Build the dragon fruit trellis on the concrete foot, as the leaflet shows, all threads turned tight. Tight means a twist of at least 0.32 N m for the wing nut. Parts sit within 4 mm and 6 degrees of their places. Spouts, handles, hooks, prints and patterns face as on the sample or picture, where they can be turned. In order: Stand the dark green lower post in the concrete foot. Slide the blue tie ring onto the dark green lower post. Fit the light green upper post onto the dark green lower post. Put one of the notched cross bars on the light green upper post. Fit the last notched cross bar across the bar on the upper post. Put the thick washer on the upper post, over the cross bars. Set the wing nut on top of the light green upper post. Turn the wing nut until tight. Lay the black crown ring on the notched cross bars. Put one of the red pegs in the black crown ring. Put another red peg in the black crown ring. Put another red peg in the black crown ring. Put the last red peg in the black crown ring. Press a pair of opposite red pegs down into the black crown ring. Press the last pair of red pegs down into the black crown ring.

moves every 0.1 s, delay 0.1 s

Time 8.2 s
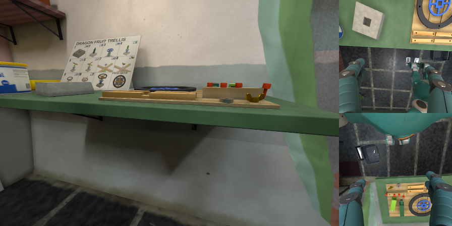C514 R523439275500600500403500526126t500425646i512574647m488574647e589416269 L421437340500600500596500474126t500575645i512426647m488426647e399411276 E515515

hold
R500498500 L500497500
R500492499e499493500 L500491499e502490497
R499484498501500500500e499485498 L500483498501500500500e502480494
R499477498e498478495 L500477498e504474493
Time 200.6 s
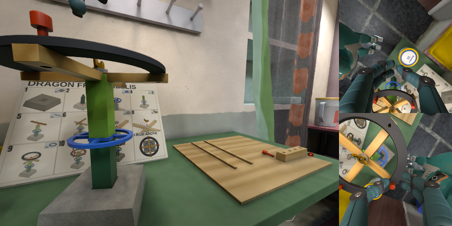C505 R477468291504600499579496438025t500478646i512520647m488520646e542428318 L425462256500600500417500556003t500511645i512491646m488491646e412410182 E460506

R542502529500486500500
R542504529500485500500
R542508528500485500500
R542511528500486500500
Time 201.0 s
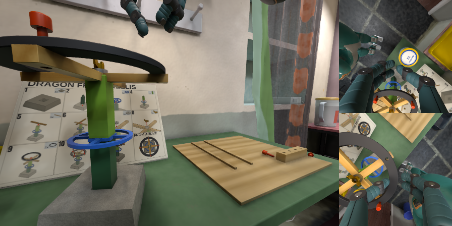C505 R496469304504600499590496457025t500478646i512520647m488520646e562434323 L425462256500600500417500556003t500511645i512491646m488491646e412410182 E460506

R540514528499486500500e545513495
R539516527499485500500
R539519526500485501500
R538523526500485501500
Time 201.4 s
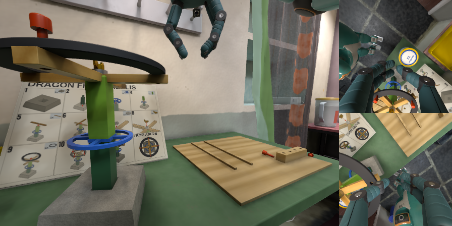C505 R514475316504600498598496478025t500478646i512520647m488520646e583441321 L425462256500600500417500556003t500511645i512491646m488491646e413410182 E460506

R537524526500486500500
R536525525500486500500
R535526524500485500500
R535528524500485501500
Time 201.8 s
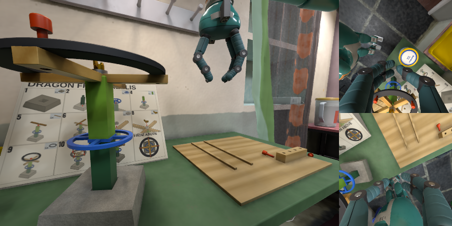C505 R531486327503600498600497500025t500478646i512520647m488520646e600446314 L425463256500600500417500556003t500511645i512491646m488491646e412410182 E460506

R535529524500486501500
R535529524500485500500
R535528524501485500500
R535529525501485501500
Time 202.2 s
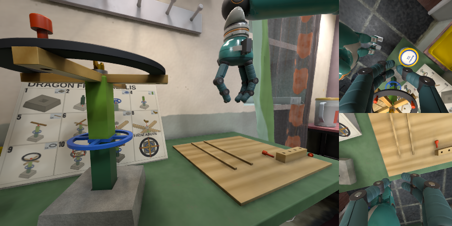C505 R546498338503600498597498522025t500478646i512520647m488520646e611448305 L425463256500600500417500556003t500511645i512491646m488491646e412410182 E460506

R535529524500485501500
R535529524500485500500
R535529524501486500500
R535529524501485501500
